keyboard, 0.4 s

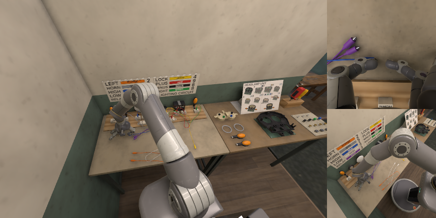R -312 874 564, 0 100 1, -99 0 -13, 16, tips 0 -21 158, 30 124 157, 0 19 160, -30 122 159. Base. Camera 889, 0 71 71, 100 0 0

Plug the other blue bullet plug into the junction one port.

> a2 r24
